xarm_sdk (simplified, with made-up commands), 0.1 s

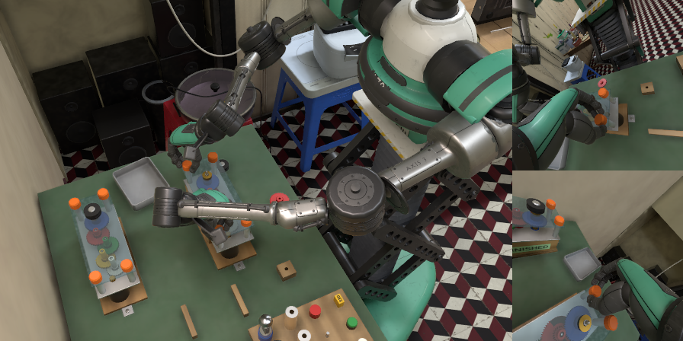R 494 -166 143, 3 0 -100, 57 -82 1, 20, tips 18 29 125, 24 64 125, 6 65 125, -10 40 66, -22 39 59. L 494 37 142, -1 -1 -100, 87 49 -1, 19, tips 15 -30 125, 25 -64 126, 7 -65 126, -10 -40 66, -21 -39 59. Base. Camera 665 626 1085, -26 -58 -77, -91 41 0
right.set_servo_cartesian([493.9, -165.7, 142.6, 179.3, -1.4, 34.8])
right.set_gripper_position(178)
right.move_thumb(18.1, 29.3, 124.6)
right.move_index(23.9, 63.5, 125.3)
right.move_middle(6.2, 65.4, 125.3)
right.move_ring(-9.7, 40.2, 65.9)
right.move_little(-21.6, 39.0, 59.2)
left.set_servo_cartesian([494.4, 36.7, 142.1, -179.4, 0.2, 119.7])
left.set_gripper_position(168)
left.move_thumb(14.8, -30.5, 124.7)
left.move_index(24.6, -64.0, 125.6)
left.move_middle(6.7, -65.0, 125.6)
left.move_ring(-9.8, -40.4, 66.1)
left.move_little(-21.4, -39.1, 59.4)
base.move(0.0, 0.0, 0.0)

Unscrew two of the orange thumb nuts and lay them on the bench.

right.set_servo_cartesian([491.8, -166.2, 143.1, 179.7, -1.1, 36.1])
right.set_gripper_position(143)
right.move_thumb(15.8, 34.6, 123.2)
right.move_index(23.4, 61.3, 124.5)
right.move_middle(6.3, 63.5, 125.1)
right.move_ring(-9.7, 40.4, 66.2)
right.move_little(-21.5, 39.0, 59.4)
left.set_servo_cartesian([492.5, 36.9, 141.6, -179.7, -0.3, 120.9])
left.set_gripper_position(25)
left.move_thumb(15.8, -38.2, 122.2)
left.move_index(23.1, -60.6, 124.0)
left.move_middle(6.2, -60.9, 124.0)
left.move_ring(-9.9, -40.4, 65.7)
left.move_little(-21.1, -38.5, 58.9)
base.move(0.5, -0.3, 0.0)
